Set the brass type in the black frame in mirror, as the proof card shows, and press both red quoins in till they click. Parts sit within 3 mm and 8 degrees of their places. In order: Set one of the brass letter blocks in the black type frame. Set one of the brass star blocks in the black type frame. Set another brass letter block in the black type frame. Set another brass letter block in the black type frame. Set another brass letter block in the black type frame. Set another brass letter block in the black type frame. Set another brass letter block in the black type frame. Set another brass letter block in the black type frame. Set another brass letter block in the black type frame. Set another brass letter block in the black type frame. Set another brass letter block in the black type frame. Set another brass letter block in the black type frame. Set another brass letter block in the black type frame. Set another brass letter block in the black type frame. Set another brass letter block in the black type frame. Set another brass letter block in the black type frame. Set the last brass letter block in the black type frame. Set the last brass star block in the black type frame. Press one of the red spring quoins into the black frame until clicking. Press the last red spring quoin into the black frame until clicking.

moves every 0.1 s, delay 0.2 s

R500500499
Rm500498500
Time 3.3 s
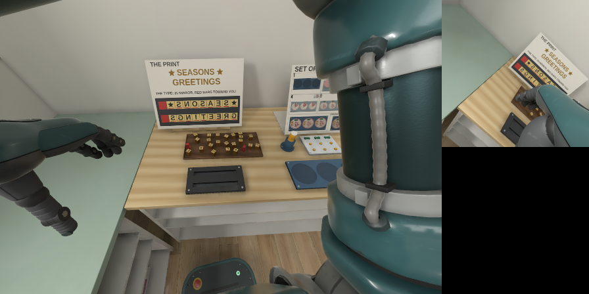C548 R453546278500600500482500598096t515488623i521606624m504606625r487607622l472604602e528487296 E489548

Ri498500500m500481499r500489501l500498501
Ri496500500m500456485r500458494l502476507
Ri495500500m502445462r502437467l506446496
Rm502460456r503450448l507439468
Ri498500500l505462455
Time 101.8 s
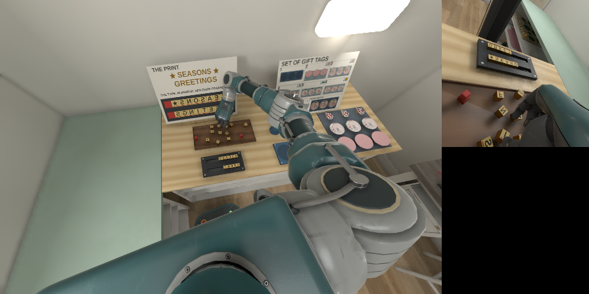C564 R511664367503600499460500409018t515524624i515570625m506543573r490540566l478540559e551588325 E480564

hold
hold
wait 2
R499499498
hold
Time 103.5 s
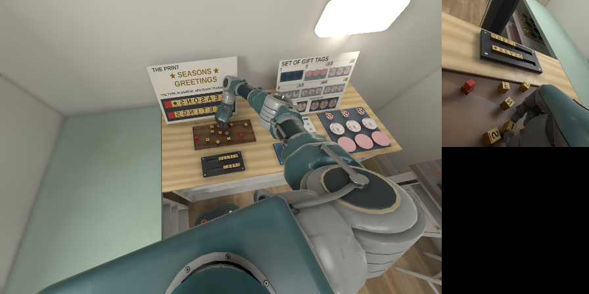C564 R511670368503600500461501408006t515532625i515561626m506544574r490540566l479539560e546589325 E480564

R500492498t501505498i501494498m500500499r500500499l500500499
R499486498500501500500t501510497i501490497m500500497r500500497l500500497
R499481495501504500500t502512496i502489496l501500497
R499480491500509500500m500500497r500500497
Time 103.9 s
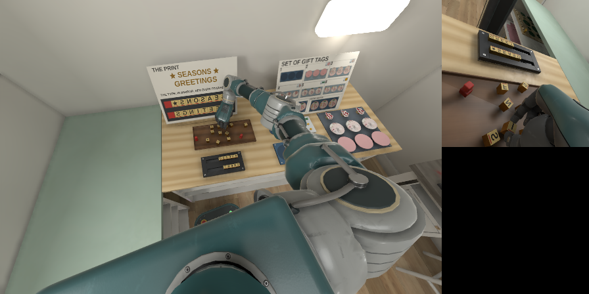C564 R510667368503600500459501409004t515533624i516560625m506544573r490540565l479539559e549589325 E480564

R499483484500518500500t501512496i502489496m500500497r500500497l501501497
R497488478500526500500t501512497m500500497e546502484
R497494471500533500500m500500497r500500497l500500498
R496497467500537501500m500500497r500500497l500500498
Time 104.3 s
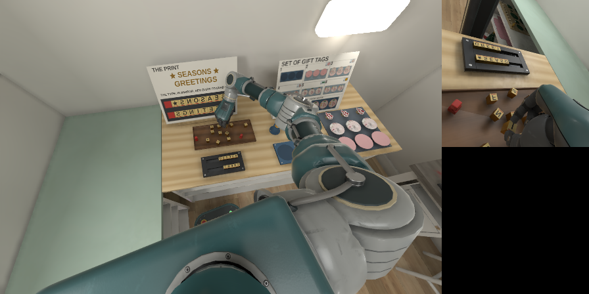C564 R510661362503600500439502421004t515533624i516559625m506544569r490540561l479540555e565589321 E480564

R496499466500540501500
R495500466500541501500m500500497r500501498l500501498
R495500467500541500500
R495500466501540500500m500500497r499501499
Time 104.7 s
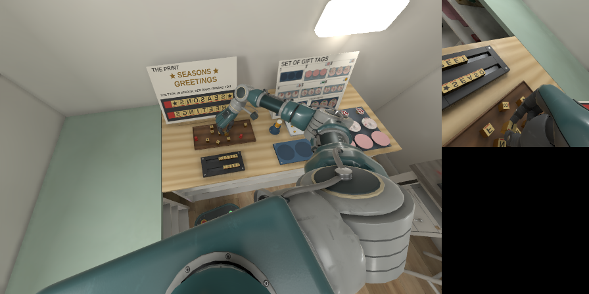C564 R508661349503600499407503464004t515534624i516559625m507544566r491540558l479540553e585590309 E480564

R495500466501539500500e530495473
R494500466500538501500m500501498r499501499l500501499e522510465
R494500467500538501500e513526456
R495500468500538501500e507531452
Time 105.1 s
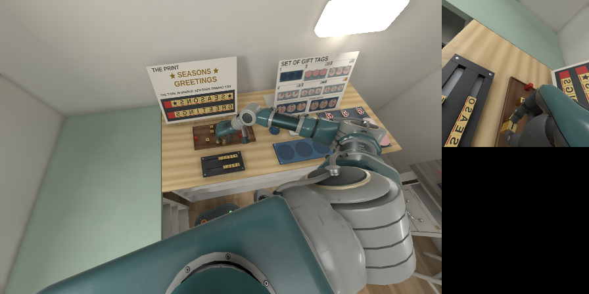C564 R506661338503600499401503512004t515534624i516559625m507544563r490541557l479540552e596588301 E480564

R495500468501539500500r500501499
R495500468501540500500
R495501468500541499500
R496501468500541499500
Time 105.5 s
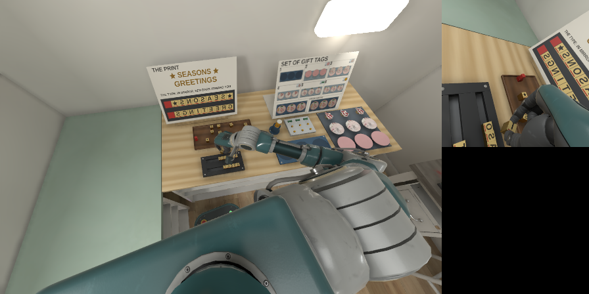C564 R504660323501600499426501567004t515534624i516559625m507545562r490542556l478541551e598603278 E480564

R496502470500538499500
R497503473501533499500
R498506480500525499500
R498510486500516498500
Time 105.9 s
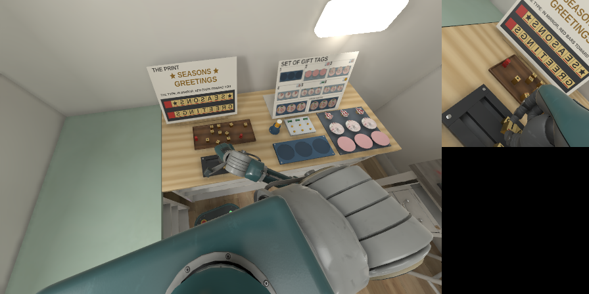C564 R502660312500600499470500595004t515534624i516559625m507545562r490543556l478541551e586618256 E480564

R498513493499508498500
R499513497
R499508499
R499504499
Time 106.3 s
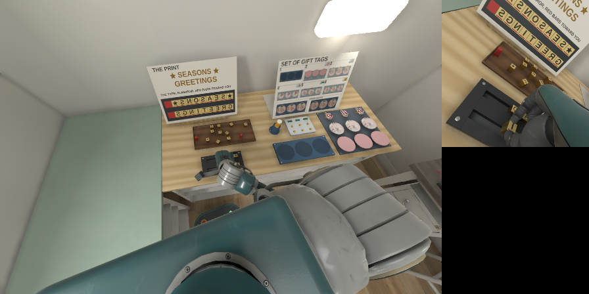C564 R502665308501600499485501599004t515534624i516559625m507545562r490543556l478541551e581621248 E480564

hold
hold
hold
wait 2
R499500500
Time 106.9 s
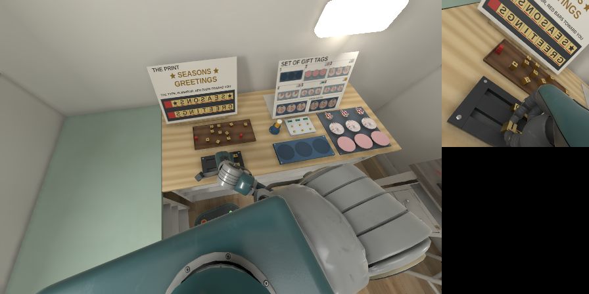C564 R502666308501600499484501599004t515534624i516559625m507545562r490543556l478541551e580621248 E480564

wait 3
R500500499501499500500t502512496r500501500
R501501499
R502503499
R503505500500499500500
R502507500
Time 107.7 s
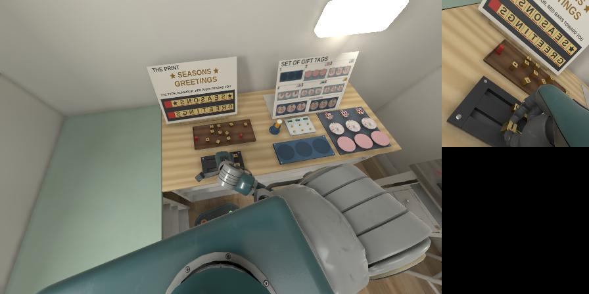C564 R502666308501600500483501599004t515534624i516560625m507545562r490543556l478541551e581621248 E480564

R501508499
R501506499
R501503500
hold
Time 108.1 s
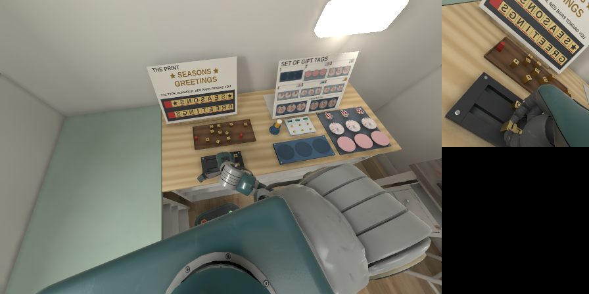C564 R503669308501600499482501598004t515534624i516560625m507545562r490543556l478541551e582620248 E480564

hold
hold
R500500499t501506499i500495499
Rt501500500i500499500
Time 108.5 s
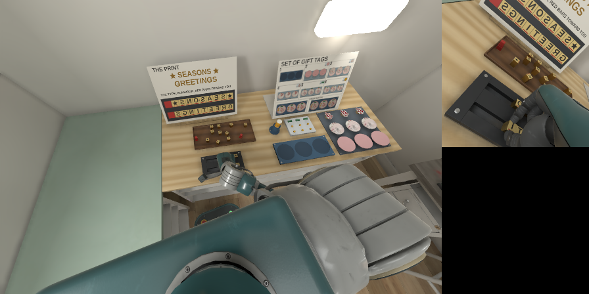C564 R504670308501600499482501598004t515534624i516559625m507545562r490543556l478541551e583620248 E480564

R500498499t500499500i500501500
R500495500500501500500t500498500i500501500e502500504
R500487504500503500500t500498500i500502500e499501506
R501480512500507500500t500498500i500503500
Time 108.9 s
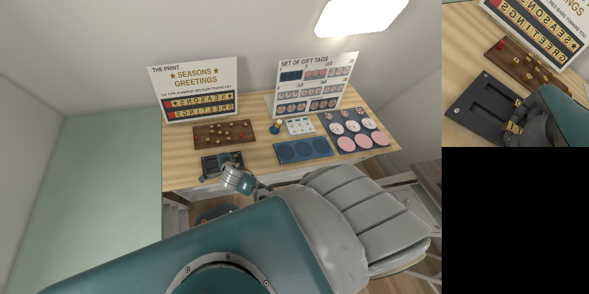C564 R504669308501600499483501599007t516531625i516561626m507545562r490543556l478541551e583620248 E480564

R503482526500514500500t500494500i500507500m500499504r500498503l500500502
R504488539500520500500t500494500r500499503l500499503
R506495550500526500500m500499508r500498507l501498506
R507498556500529499500i499502500m500499507e457516526
